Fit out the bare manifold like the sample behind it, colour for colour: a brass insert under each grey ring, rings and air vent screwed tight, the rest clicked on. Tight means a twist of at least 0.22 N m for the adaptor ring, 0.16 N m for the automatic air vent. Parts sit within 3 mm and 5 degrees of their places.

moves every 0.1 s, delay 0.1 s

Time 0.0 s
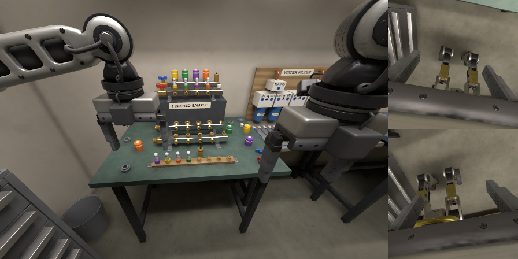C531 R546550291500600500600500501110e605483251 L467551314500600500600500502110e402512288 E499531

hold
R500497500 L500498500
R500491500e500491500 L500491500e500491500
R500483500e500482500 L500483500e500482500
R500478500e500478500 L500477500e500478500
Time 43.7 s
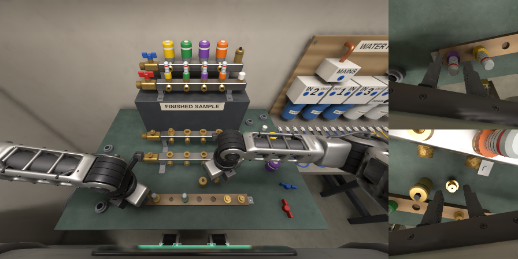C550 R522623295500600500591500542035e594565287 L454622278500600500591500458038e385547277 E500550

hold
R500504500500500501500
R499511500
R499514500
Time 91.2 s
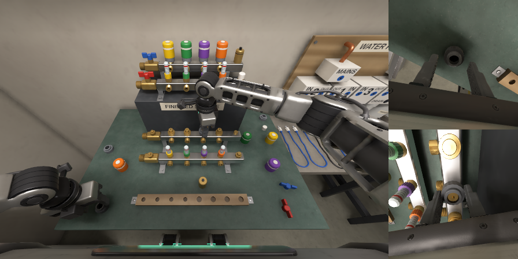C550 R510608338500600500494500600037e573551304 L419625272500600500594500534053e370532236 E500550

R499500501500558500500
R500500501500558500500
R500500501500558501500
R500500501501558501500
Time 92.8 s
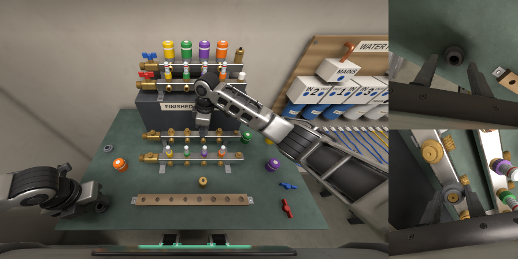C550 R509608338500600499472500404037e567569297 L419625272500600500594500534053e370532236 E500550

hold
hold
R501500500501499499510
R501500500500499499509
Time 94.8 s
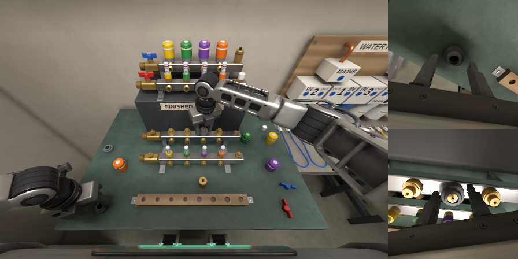C550 R510608338500600501590499544046e572557302 L419625272500600500594500534053e370532236 E500550

R500500500499443500500
R500500500500444500500
R500500500500444500500e502490503
R500500500500443500500
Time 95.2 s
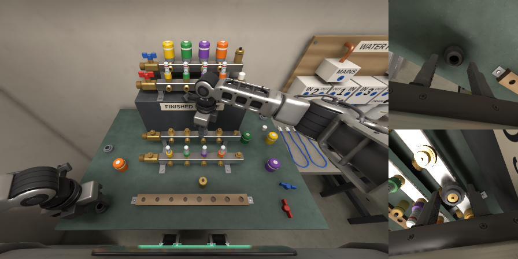C550 R510608338500600500525500597046e573554303 L419625272500600500594500534053e370532236 E500550

R500500500500443500500
R500500500500443500500
R500500500500449499460
R500500500500470500460
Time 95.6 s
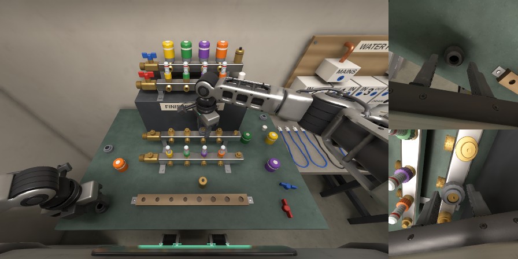C550 R510608338500600500444500583046e573550304 L419625272500600500594500534053e370532236 E500550

R500500500500490500462
hold
R500500500500505500500
R500500500500526500500e500500500
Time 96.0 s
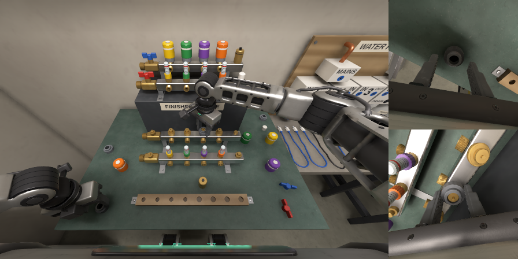C550 R510608338500600500431500573037e573549304 L419625272500600500594500534053e370532236 E500550

R500500500500547500500
R500500500500555500500
R500500500501556500500
R500500501501556500500
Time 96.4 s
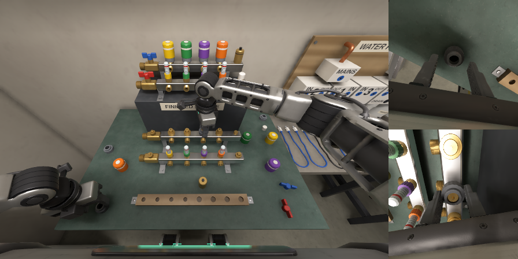C550 R510608338500600500492500600037e573551304 L419625272500600500594500534053e370532236 E500550

R500500501501556501500e500506498
R500500501501557501500
R500500501501557500500
R500500501500556500500
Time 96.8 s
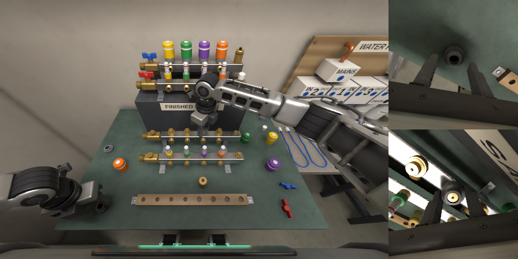C550 R510608338500600500570500572037e573554303 L419625272500600500594500534053e370532236 E500550

R500500501501556500500
R500500502501557500500e498507498
R500500502500557500500
R500500502500557500500
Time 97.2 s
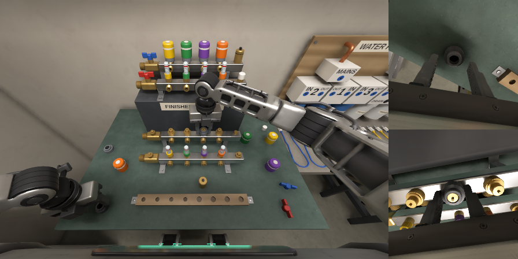C550 R510608338500600500600500495037e572558301 L419625272500600500594500534053e370531236 E500550

R501500502501557500500
R501500501501556500500e497509496
R501500501501556500500
R501500501501557500500
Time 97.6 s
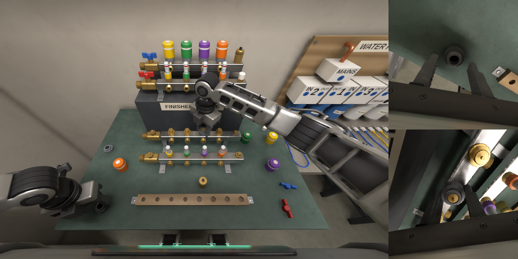C550 R510608338500600500562500422037e570563300 L419625272500600500594500534053e370532236 E500550

R501500501500551500500
R501500501500531500500
Re501499500
hold
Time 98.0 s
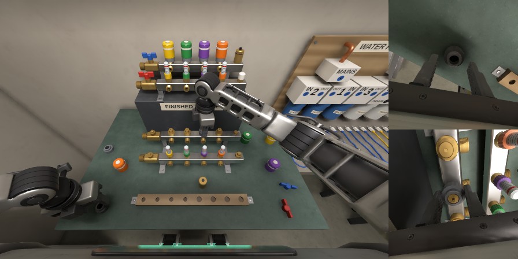C550 R510608338500600500510500400037e568567298 L419625272500600500594500534053e370532236 E500550

hold
R500500501500501500500 L501509501
R500500501500500500500 L501518501500500499500
L500518500
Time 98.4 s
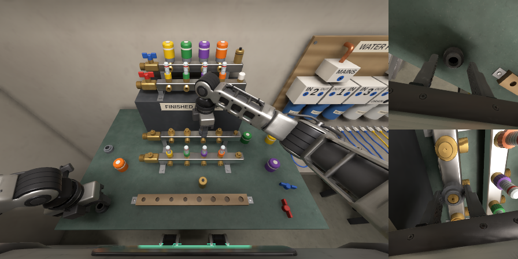C550 R510609338500600500510500400037e568566298 L419628273500600500594500534053e370532237 E500550

L500513500
L501507500
R500500501500500500511 L500503501500500500460
L500501500500500500460
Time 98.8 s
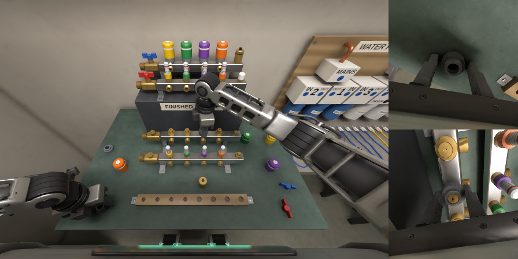C550 R510609338500600500510500400037e568566298 L419632273500600500594500534053e370535241 E500550

L500500500500500500460
L500500500500500500490
R499498499 L500498501500499500490
R500489499 L504490505500495500490
R500479498500498500500 L510480511500490500500
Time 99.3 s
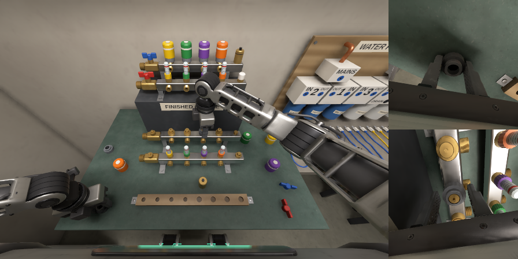C550 R510608338500600500509500400048e568566298 L419632273500600500594500535038e370535241 E500550

R501478494501487500500e507486507 L520473522500486500500
R501483488501475500500e515476509 L530469532500482500500e506507535
R501490480500463500500e518478506 L537469539499480500500
R501495472499453500500e515488501 L540471541500480500500
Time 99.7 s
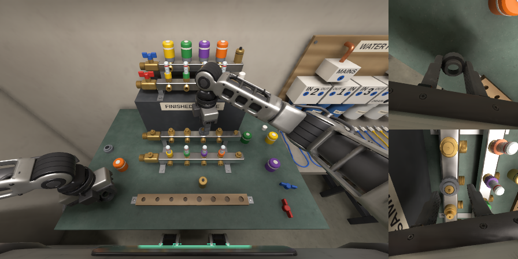C550 R510599335500600501528501404048e572559301 L428621282501600500585499553038e371536248 E500550

R500501467499449499500e513496498 L541474541500481500500
R500505466500449499500e511499497 L542475542500481500500
R499508465499449500500e510501496 L543476543500481500500
R499511464499449500500e508502496 L544478542500481500500
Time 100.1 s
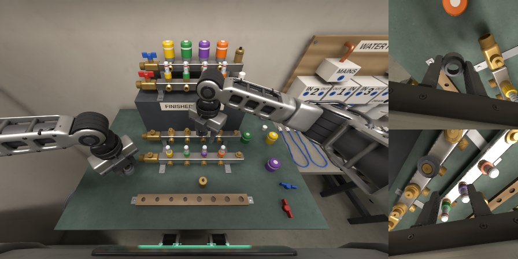C550 R510599322500600501586500449048e578556300 L446609300500600499565500576038e381537273 E500550

R499515462500448500500e506503496 L545480542501481500500
R498518462500449500500 L546482542501481500500
R498522462499450499500 L547484542501480499500
R497525464499454499500 L548487541500480499500
